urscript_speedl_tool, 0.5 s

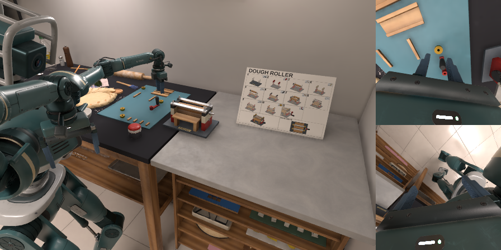R -323 440 545, 0 100 -1, -83 -1 -56, 110. L -164 579 1339, 0 100 0, 54 0 -84, 40. Base. Camera 1573, 0 52 85, 100 0 0

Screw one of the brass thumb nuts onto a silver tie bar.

speedl(in_tool([0.000, 0.000, 0.000, 0.00, 0.00, 0.00]), a=5) # right
rq_move(0) # right
speedl(in_tool([0.000, 0.000, 0.085, 0.00, 0.00, 0.00]), a=5) # left
rq_move(162) # left
set_base([0.000, 0.000, 0.000])
